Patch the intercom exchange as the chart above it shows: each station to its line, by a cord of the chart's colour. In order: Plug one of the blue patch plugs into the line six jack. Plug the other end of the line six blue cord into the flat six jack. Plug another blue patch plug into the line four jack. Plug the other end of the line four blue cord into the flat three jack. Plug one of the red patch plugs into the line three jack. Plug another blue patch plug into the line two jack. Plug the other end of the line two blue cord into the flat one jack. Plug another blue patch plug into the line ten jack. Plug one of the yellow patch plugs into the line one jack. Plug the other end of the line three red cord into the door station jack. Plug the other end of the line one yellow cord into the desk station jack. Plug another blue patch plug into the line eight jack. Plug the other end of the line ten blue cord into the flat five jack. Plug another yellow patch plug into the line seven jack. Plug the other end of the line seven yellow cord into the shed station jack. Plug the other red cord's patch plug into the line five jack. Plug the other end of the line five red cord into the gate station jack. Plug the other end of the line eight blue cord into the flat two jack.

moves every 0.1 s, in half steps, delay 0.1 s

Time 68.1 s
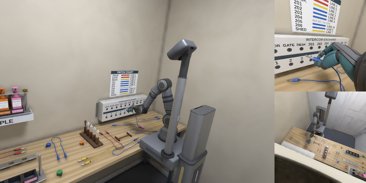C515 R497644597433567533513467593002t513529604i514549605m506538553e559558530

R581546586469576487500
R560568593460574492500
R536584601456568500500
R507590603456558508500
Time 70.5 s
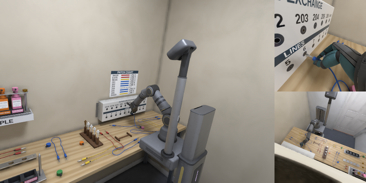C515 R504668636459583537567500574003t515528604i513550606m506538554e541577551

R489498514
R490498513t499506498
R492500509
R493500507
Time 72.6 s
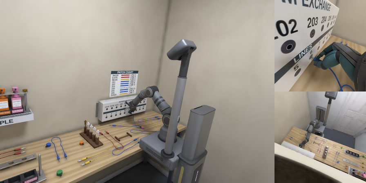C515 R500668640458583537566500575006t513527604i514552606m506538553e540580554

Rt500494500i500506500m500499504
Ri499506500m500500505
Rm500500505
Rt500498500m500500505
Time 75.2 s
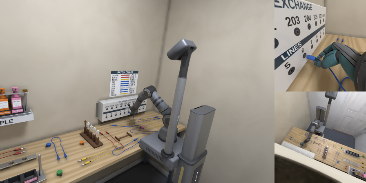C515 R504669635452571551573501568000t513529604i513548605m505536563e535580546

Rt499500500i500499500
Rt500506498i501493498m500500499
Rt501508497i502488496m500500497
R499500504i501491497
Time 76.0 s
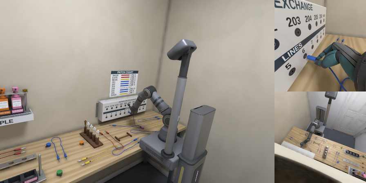C515 R504669636452571551573501568000t512532604i514546605m505537558e535580547

R475500526t503512496i503487495
R474500525t504514495i503485494m500500497
R478500520t504516494i503484493
R483498515i501483492m500500498
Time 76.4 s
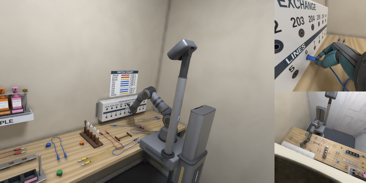C515 R502669638452571552574501567000t511532604i516545605m505537555e535582548

R483500515m500501498
Ri503484493
hold
hold
R493500504t504515494i502487494m500500501
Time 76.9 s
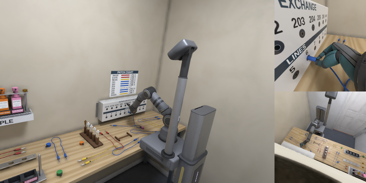C515 R502669639452571552574501567000t510532604i514545605m505538553e535582549

R501500496t504504498i501497498m500498503
R503500494t503493500i499509500m500500505
R504500493t503489501i499513501m500500505
R507492490t502488501i499513501
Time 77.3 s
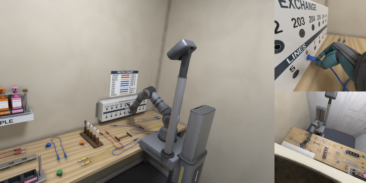C515 R502669638452571552573501568002t512529604i513550605m505537557e535581548

R512484487t500493500i499507500m500500502
R522474477501500499500i500502500m500500502
R533468465501502496500
R548454449507506487500m500500502
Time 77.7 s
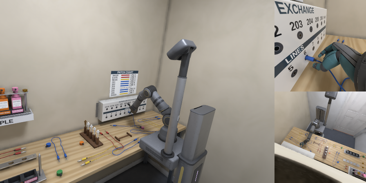C515 R504666636452571552573500568016t513520604i513559605m505537560e536579547

R558442436509512481500
R568426426507512484500
R572416422498512493500m500500501
R572412428487506510500
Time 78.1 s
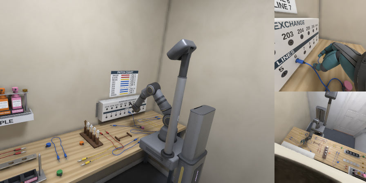C515 R513657626460572557576492564016t512520604i513559606m505537561e541571540

R566418436481500526500
R557430449478496534500
R547442459482494536500
R535456470487496529500
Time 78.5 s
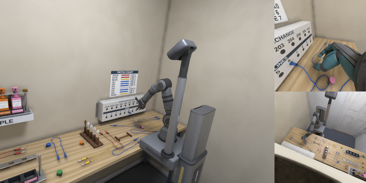C515 R522645616451571551577507564016t512520604i513559606m505537562e558558531

R525466477492498520500
R515480487496498513500
hold
hold
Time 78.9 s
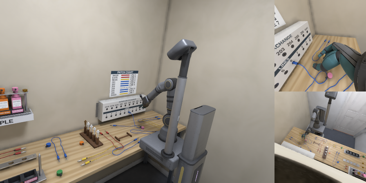C515 R526640612443567547574518565016t512520604i513559606m505537562e571555525

hold
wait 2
R500500500
B500496500
B499486500
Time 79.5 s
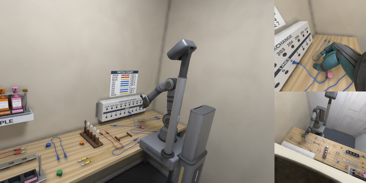C515 R526639612442567547574519565016t512520604i513559606m505537562e571555525

B499470500
B498456500
B497446500
B497442500
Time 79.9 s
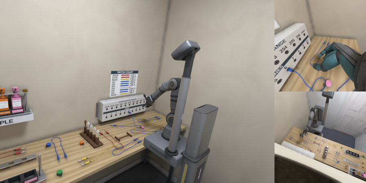C515 R536639621442567547574519565016t512520604i513559606m505537562e580555532

B498442501
B498448501
B498458500
B498472500
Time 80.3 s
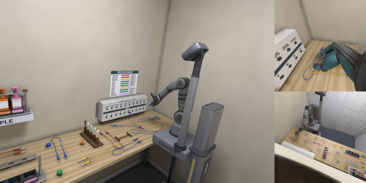C515 R554640636442567546574519565016t512520604i513559606m505537562e597555547

B499487500
hold
hold
hold
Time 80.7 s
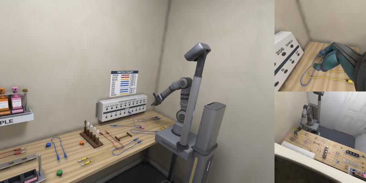C515 R557639639442567546574519565016t512520604i513559606m505537562e603555552

hold
hold
hold
R483506495498494496500
R463514487498488490500
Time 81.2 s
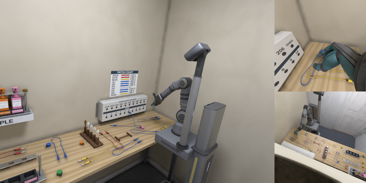C515 R557639639442567546574519565016t512520604i513559606m505537562e603555552

R432526473500478480500
R406536465502470472500
R382546456505462463500
R367552448508456457500
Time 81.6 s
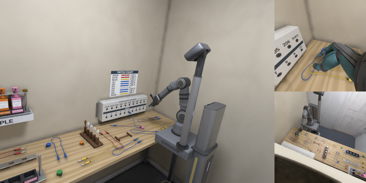C515 R549643636444572541569513571016t512520604i513559606m505537562e598555553

R357556444508452455500
R353558439509450456500
R352558441505448460500
R353558439502446466500
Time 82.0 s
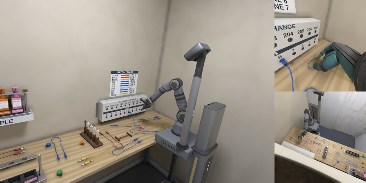C515 R529651627453582532551496586016t512520604i513559606m505537562e584560556

R354558441497444475500
R354560441491442483500
R355562444487442490500
R357564446486444497500
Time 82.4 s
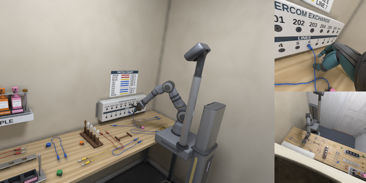C515 R506661618460590519523490597016t512520604i513559606m505537562e572568558

R369566452486448500500
R383566457487456502500
R406566468492466503500
R427562478493476504500
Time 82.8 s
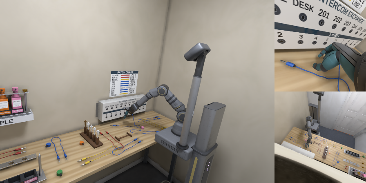C515 R485671609459591501495497600016t512520604i513559606m505537562e562578562

R450554488
R467542494e473542499
R482526499499498501500e482528496
R492512500
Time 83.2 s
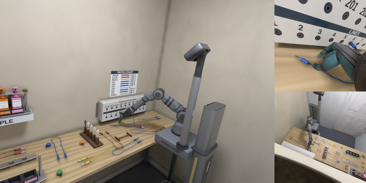C515 R475680606459591494485500599016t512520604i513559606m505537562e556587564

hold
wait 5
R503498503
hold
hold
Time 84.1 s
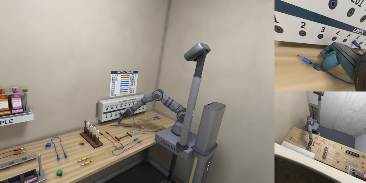C515 R474682606458591494484500599016t512520604i513559606m505537562e555589563

hold
hold
R489508500500498500500
R476518499
R462532497
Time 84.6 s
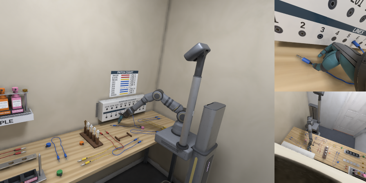C515 R474682606458591493484500599016t512520604i513559606m505537562e555589563

R457538495500498500500
R463540495
R473536496
R483528498
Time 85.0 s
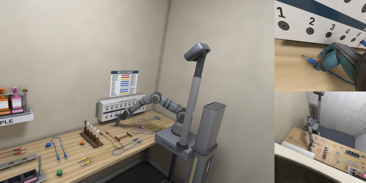C515 R468687605459591493483500599016t512520604i513559606m505537562e552596565

R490520499
R494512500
hold
hold
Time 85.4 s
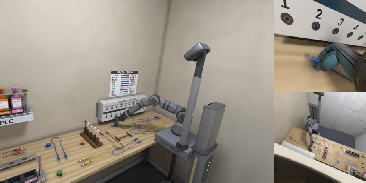C515 R465691605459591493483500599016t512520604i513559606m505537562e551601565

hold
Rt501501501i500499500
hold
Ri500496500
Rt500505500i500494500
Rt499505500i500494500
Rt499506500i500494500
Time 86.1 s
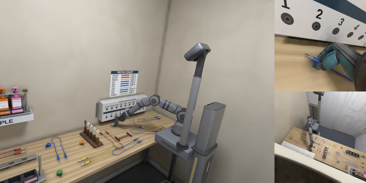C515 R465691605458591493483500599013t513521605i513556606m505537562e550601565

R501504501t499506500i500494500
Rt499507500i500494500
Rt499507499i501493499
Rt499505499i501497499
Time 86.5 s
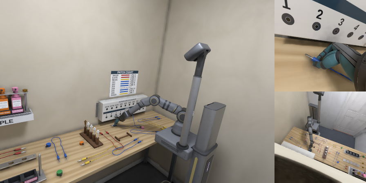C515 R465691604458591493483500599006t514525606i513549606m505537562e550601565

Rt500510497i502492497m500500499
Rt500517494i502486494m500500497
Rt501520493i503483493
Rm500500497
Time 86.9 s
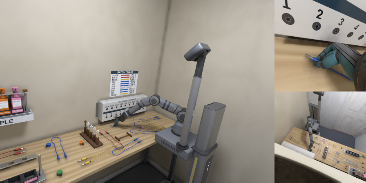C515 R465691604458591493483500598004t514526605i513547605m505537561e550601565

Rm500500497
hold
Rm500500497
hold
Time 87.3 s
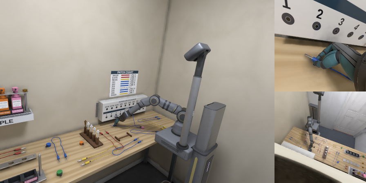C515 R465691604458591493483500599003t514526605i515547606m505537556e550601565

hold
R508484497m500500498
R515464490
R522430480500504500500t500516495i501486494m500501498
R528400471500506500500t501511497i500490497
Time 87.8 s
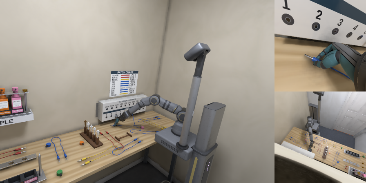C515 R466690604459591493483500599003t513527605i515547606m505537554e551599565

R532372467500510500500t502509497i501492497
R535354467500514500500t502511497i502490497
R535342467499518499500t502512496i502488495
R532338470499520499500t502514496i502487495
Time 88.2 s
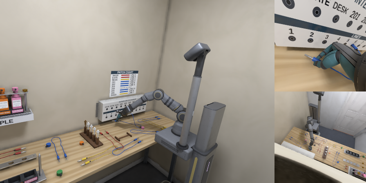C515 R470673599458591495487500599004t513526605i514548606m505538553e557585562

R531336471500522497500t502516495i502485494
R529334473500524497500t502518494i502484493
R528334471498526496500i503483493e550446471
R528332474497528497500e545456471
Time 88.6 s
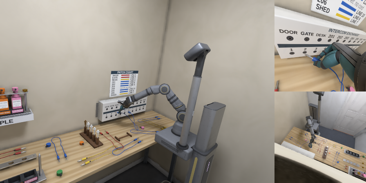C515 R474648595458591500498499600003t513527605i513547606m505538553e567572559

R532334478497528497500i503484493
R544338486499530499500
R565352507499530499500
R587372528500530497500
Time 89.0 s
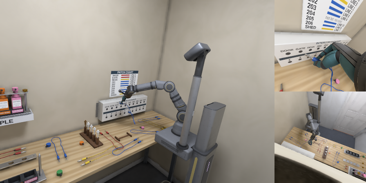C515 R479623591459591505513500599003t513527605i513547605m505538553e574566555

R609406554500530497500
R623438577500532497500
R632468591499532499500
R634484598499532499500
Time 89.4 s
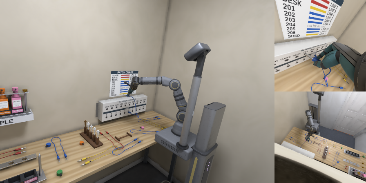C515 R494606597461591512529500596003t513527605i514547605m505538553e584560553

R637496600497532497500
R634502600498530496500
R631516603498530496500
R624532605500530497500t503517494i502485494
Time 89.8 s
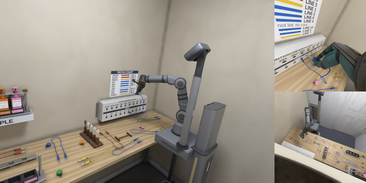C515 R514604612464592517545501590003t513527605i514547605m505538553e595556552

R614554606500530497500t503512497i502490497
R601574605499528499500t502509498i501493498
R584596603499526499500
R569612599500524500500t500509497i501490496
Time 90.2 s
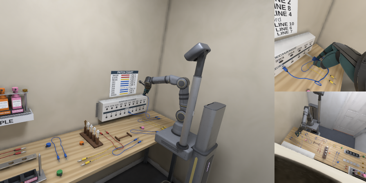C515 R533611629469592522558500581004t515527605i513548606m505538553e598555552

R552624597501522499500
R539628595501520499500t501511497i502489496
R519620596501518499500t501513496i502488496
R499606593500516500500t501515495i503486495
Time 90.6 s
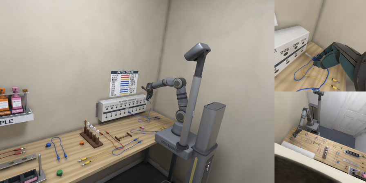C515 R542629644472593525568500574004t515526605i513548606m505538553e592558561

R482584585t501516495i503484494
R469562573500506500500t501518494i503483493e442558558
R466540556
R470524540i498482492
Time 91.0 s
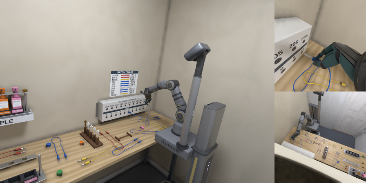C515 R541644657474593527573500569003t515527605i519547606m505538553e583567572

Rt506516494i493482491
R489504512t509512496i494484492
Rt508509497i499490496
R499500501t504509497i500493497
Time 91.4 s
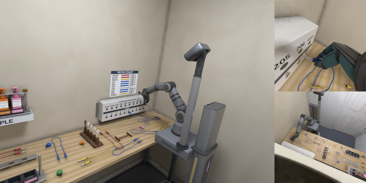C515 R537647662474593527573500568003t513527605i514547606m505538553e579571576

Rt500510497
hold
Rt499509498
hold
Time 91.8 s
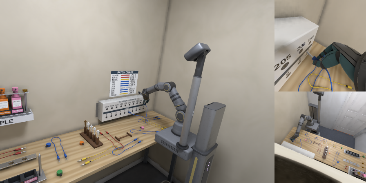C515 R537647662474593527573500568004t516527605i513548606m505538553e579572576

R497498506499490499500
R495498511496478496500
R492496514496470493500
R492498517496468493500
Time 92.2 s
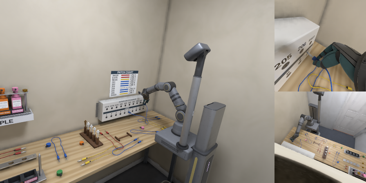C515 R537647663474593526570500571004t516527605i513548605m505538553e579572576

R490498516496474496500
R490498516t498509497m500500501
R489500514
R489498514500498500500
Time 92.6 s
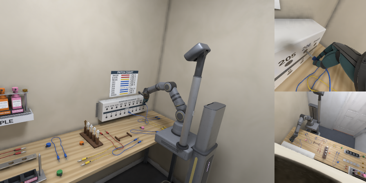C515 R535646665473594520559500581004t516527605i513548606m505538553e581572578

R488500513
R489500512
R490500510i502490497
R493498507t500510497i502488496m500500499
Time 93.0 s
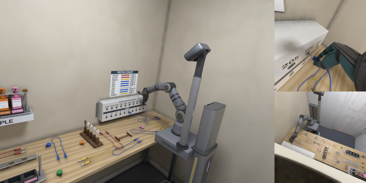C515 R533647667473594519558500581004t515527605i513549606m505538554e580574580

R494498506t500508498i502489497
R493500507t500510497i502488496
R492500509t500512496i502487495
R492500509t500514495i503485494
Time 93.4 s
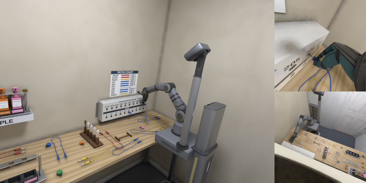C515 R533646668473594519558500581004t515527605i513548606m505538553e579574581

R490498507t501516495i503484494
R490500507t501518494i503483493
Rt502518494
hold
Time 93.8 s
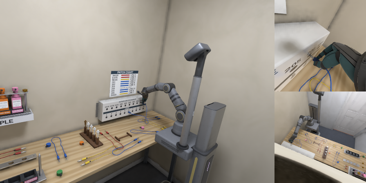C515 R532646669473594519559500581004t513527605i515547606m505538553e579575581

R496500504
hold
hold
hold
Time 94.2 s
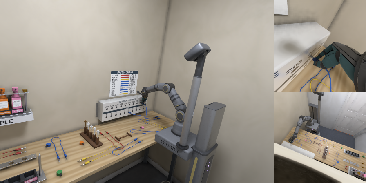C515 R531646669473594519558500581003t514527605i515547606m505538553e579576582

R499500501
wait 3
Rt502511497i501489496
Rt500502500i500498500
R497500500t500499500i500501500
Rt500499500i500501500
Rt500498499i500502499
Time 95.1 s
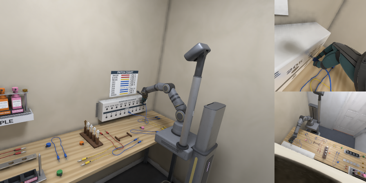C515 R531646669473594519558500581006t514525605i515549606m505538553e579576582

Rt500498499i500502499
Rt500494499i499509499m500499503
Rt500495500i499509500m500500505
Rt499497500i498507500m500500505
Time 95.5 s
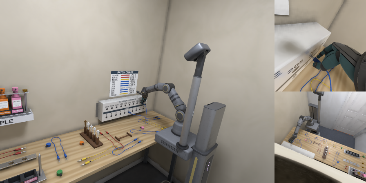C515 R531646669473594519558500581012t514521604i515554605m505537554e579576582

Rt499500500m500500505
R504500498504504504500i499500500m500499504
R510502490512510514500m500499504
R517504480520516522500m500500502
